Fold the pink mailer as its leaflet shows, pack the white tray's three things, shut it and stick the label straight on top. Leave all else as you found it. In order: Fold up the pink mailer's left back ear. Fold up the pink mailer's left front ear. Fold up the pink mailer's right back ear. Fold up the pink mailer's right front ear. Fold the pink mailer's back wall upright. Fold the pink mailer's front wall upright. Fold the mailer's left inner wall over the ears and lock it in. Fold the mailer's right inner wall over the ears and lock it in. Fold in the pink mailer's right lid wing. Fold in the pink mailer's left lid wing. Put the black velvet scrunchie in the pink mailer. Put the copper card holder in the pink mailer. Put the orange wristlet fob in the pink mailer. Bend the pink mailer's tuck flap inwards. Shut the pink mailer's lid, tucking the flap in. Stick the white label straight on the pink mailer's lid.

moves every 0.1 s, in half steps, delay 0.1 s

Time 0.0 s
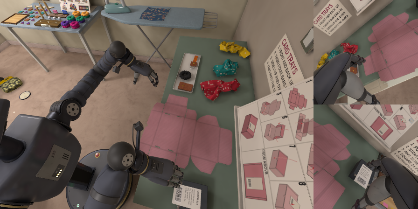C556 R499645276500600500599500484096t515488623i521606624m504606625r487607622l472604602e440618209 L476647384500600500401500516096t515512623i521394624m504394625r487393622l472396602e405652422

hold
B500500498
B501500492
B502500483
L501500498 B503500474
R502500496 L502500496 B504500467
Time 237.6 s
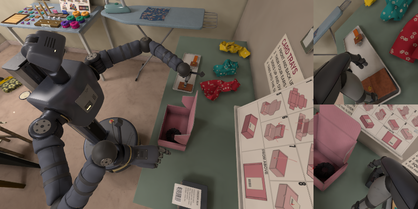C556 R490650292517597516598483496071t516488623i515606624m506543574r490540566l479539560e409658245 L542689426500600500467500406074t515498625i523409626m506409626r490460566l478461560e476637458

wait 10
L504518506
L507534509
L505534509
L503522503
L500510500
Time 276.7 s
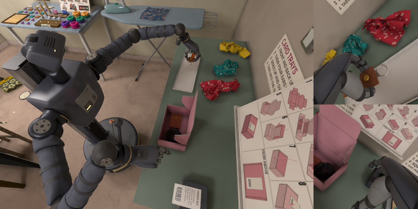C556 R490650292517597516598483496071t516488623i515606624m506543574r490540566l479539560e409658245 L552676466500600500405500533046t515483624i523423625m506422625r490458556l478459551e452639489

L453496405499498502500e488492508
L453496405499496502500e491490505
L453494405e503492497
L453496405500498500500
L453498405500498500500
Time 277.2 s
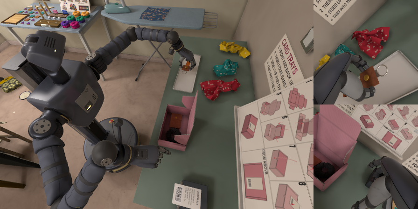C556 R490650292517597516598483496071t516488623i515606624m506543574r490540566l479539560e409658245 L539674440500600500405500530046t515483624i523423625m506422625r490458556l478459551e450637491

L454496406499498502500
L454496406499496502500
L453496405e528484473
L453496405500498500500
L453496405500498500500
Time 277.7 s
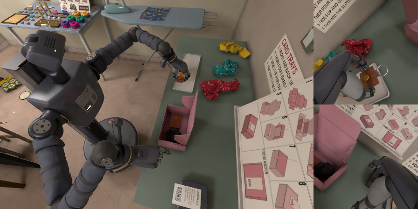C556 R490650292517597516598483496071t516488623i515606624m506543574r490540566l479539560e409658245 L526673414500600500404500528046t515483624i523423625m506422625r490458556l478459551e456635486

L453498405499498502500
L454496406499498502500e542480446
L456496406500498500500e543478438
L458496403500498500500e544480429
L463498401e543484421
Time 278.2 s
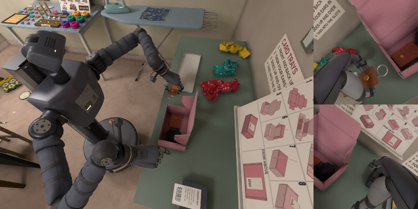C556 R490650292517597516598483496071t516488623i515606624m506543574r490540566l479539560e409658245 L514672388500600501403500525046t515483624i523423625m506422625r490458556l478459551e467631472

L470500399e540484413
L481500399e536486407
L495500403497498501500e530492411
L511502409496498500500e523498417
L525504417496500500500e517500423
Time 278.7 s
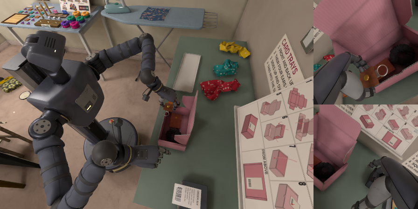C556 R490650292517597516598483496071t516488623i515606624m506543574r490540566l479539560e409658245 L507672360500600500403500524046t515483624i523423625m506422625r490458556l478459551e478627448

L534506421495502502500
L537512426495500502500
L529532445496500500500
L519554465496500498500
L511564485
